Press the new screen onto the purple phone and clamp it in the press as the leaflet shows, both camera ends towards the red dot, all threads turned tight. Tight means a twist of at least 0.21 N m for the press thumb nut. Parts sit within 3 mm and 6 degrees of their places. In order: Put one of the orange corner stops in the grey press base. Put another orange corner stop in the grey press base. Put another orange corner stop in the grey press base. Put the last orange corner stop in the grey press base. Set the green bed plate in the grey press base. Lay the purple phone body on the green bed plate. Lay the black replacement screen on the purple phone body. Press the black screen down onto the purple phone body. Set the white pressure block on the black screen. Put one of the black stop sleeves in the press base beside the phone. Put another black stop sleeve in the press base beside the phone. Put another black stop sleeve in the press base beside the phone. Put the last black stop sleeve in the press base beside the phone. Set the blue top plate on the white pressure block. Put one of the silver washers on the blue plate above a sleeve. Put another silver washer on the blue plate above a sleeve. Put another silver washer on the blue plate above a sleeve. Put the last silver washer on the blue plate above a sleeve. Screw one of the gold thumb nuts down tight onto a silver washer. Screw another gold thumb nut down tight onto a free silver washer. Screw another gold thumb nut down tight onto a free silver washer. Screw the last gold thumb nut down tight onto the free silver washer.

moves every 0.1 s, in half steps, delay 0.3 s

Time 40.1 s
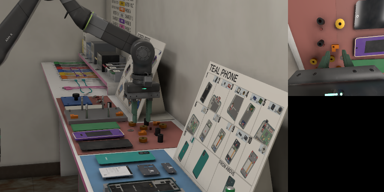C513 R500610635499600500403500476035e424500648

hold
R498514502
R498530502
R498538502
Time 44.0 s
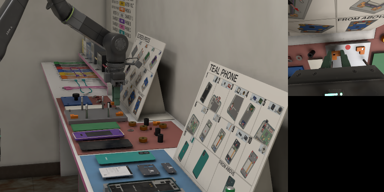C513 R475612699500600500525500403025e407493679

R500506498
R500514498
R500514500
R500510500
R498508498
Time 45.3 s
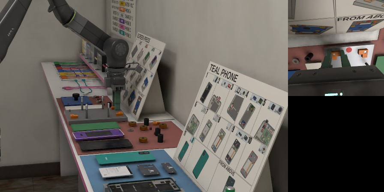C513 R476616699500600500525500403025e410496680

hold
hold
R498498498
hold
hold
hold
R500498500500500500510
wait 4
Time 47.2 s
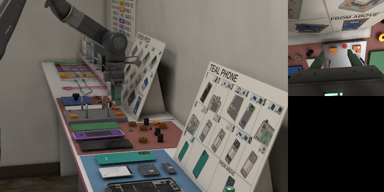C513 R475607693503600501522500402068e404490674

R533494403501508492500
R556498417501510492500
R576498434501510492500
R591500453501508494500
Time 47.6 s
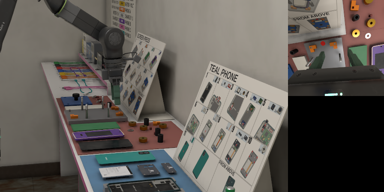C513 R478604671508600501516500401068e403486664

R598502470501508492500
R595512485499508492500
R584520495499508492500
R557524500501506494500
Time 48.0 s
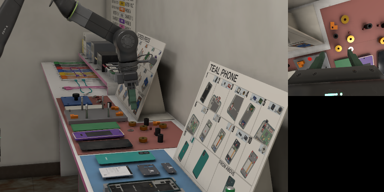C513 R498604660513599502509501400068e414493659

R529524501501504496500
R509514503
R500504502
hold
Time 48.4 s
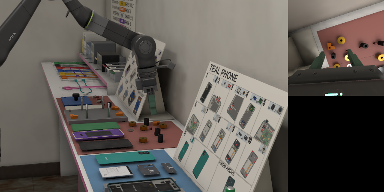C513 R511609659517599501504500400068e423501660

hold
R498514500
R498532500
R498540500
R498536500
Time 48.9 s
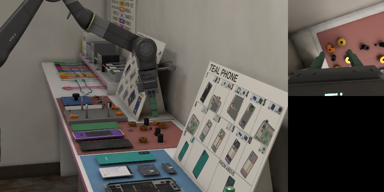C513 R511610660517598501504500400068e424502660

R498528498
R498518498
R498508500
hold
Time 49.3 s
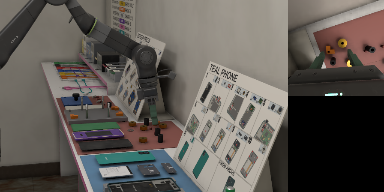C513 R511619660517599501504500400068e427505661

hold
R498498500500502500460
R498498500500502500460
R500498500500500500460
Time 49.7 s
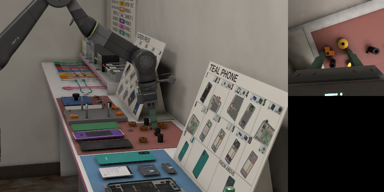C513 R511621660517598501504500400068e428506661

hold
R498498498
R498498498500500498460
R498498500500500498468
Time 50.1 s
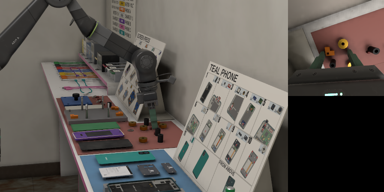C513 R511621660517599501503500400053e428506661

hold
hold
hold
hold
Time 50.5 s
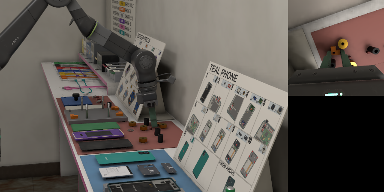C513 R511621660518598501503500400028e428506661

hold
R498480500
R498456500
R498430500
R494418499
R474426501500498500500
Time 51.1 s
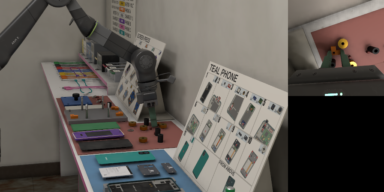C513 R511618660518598501503500400025e426503661

R447446501500494500500
R419466504500494500500
R402482507500494502500
R393492513500492502500
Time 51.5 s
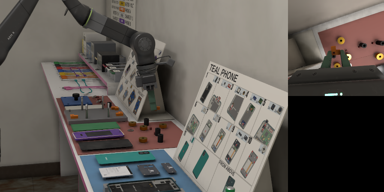C513 R507603660518598501505500400025e416495659

R391498517500492500500
R392500523500494500500
R395500527500494502500
R398498532500492502500
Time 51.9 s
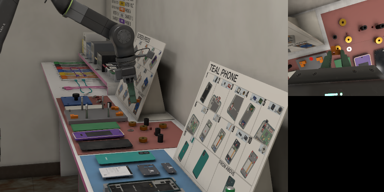C513 R486599662518598502510500401025e400484659

R399498536500492500500
R400500542500492500500
R401504546500494502500
R406512551500494502500
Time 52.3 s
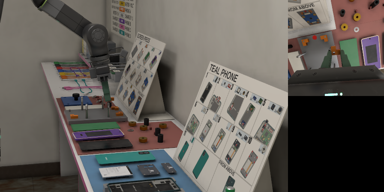C513 R464599669518598503515500401025e385477659

R410518555500492500500
R422532550500492500500
R437544544500494502500
R461544529502496502500
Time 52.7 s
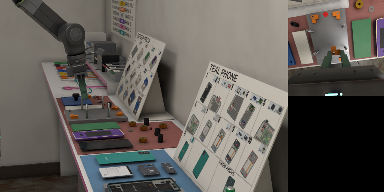C513 R443601679518598503520499402025e373474661

R482536513
R494520503502498500500
hold
hold
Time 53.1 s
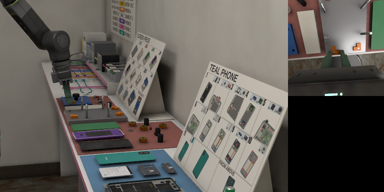C513 R432610688517598504524500403025e375475667

hold
hold
hold
R502500500
hold
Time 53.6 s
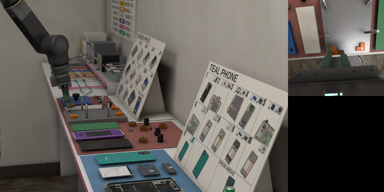C513 R431611688517598505525500403025e375476667

hold
R500498498
hold
R500500498
R500508498
R498514498
R498514498
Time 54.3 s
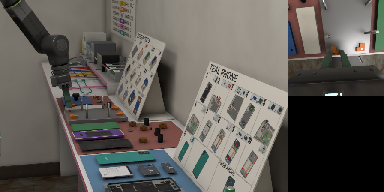C513 R432611688517598505525500403025e376476667

R500510498
R500508500
R500508500498500500500
R500510500
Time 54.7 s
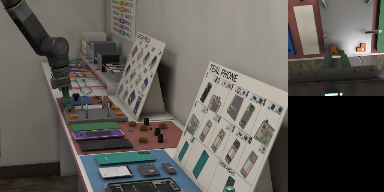C513 R431614687517598505525500403025e378477669

R498508500
hold
hold
hold
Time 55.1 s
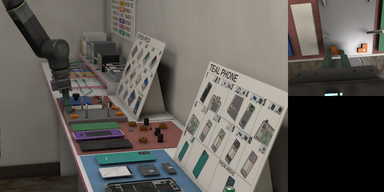C513 R432616688517598504525499403025e379478671

R498502498500500500510
hold
hold
R500500500
hold
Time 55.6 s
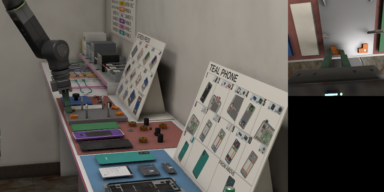C513 R432616688517598504525500403027e379478671

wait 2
R498478498500500502540
R499456496500500502540
R506432479501500504540
R515422459499500506540
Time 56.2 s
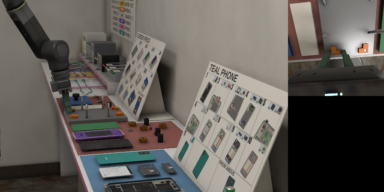C513 R431616688517599504525499403035e378477670

R527430436497500509540
R541450420495500509534
R553470411497500509500
R561486410497502509500
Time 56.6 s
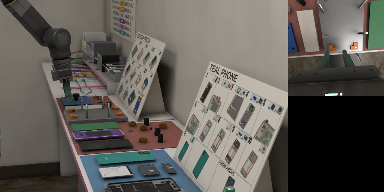C513 R434601682513599504525500403061e369473658

R568502415495502509500
R572516422495500507500
R568536435497500507500
R556552449497500507500
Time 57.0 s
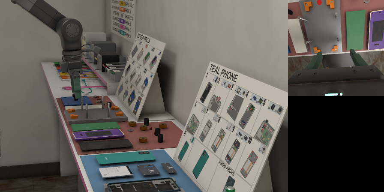C513 R445596663506600502525501403084e377474654

R534554472497500505500
R512542490496500503500
R502522498
hold
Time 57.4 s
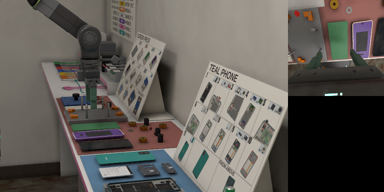C513 R458604650501600501525501403084e394480654

hold
hold
hold
hold
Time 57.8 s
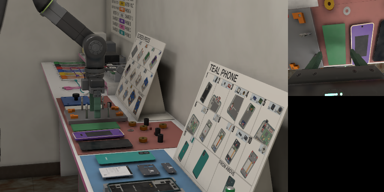C513 R459608649500600500525500403084e396482654

hold
R496498501
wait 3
R500518500
R500536500
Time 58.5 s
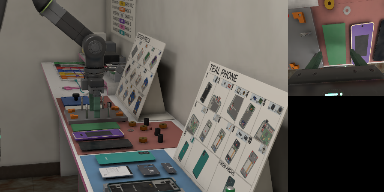C513 R459608650500600499525500403084e396481654

R500542500
R498538500
R498532500
R498522500
hold
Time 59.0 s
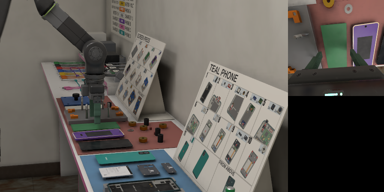C513 R459615650500600499525500403084e402485655

R498500500
R498498500502500500460
R498498500502500500460
R498498498500500500460
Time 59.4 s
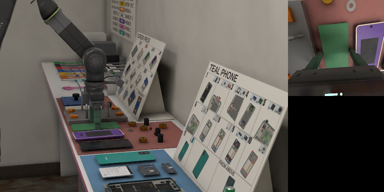C513 R459619650500600499525500403084e405486656

R498498500500500500460
R498500500500500500490
R500500500500500500490
R500498498500500500490
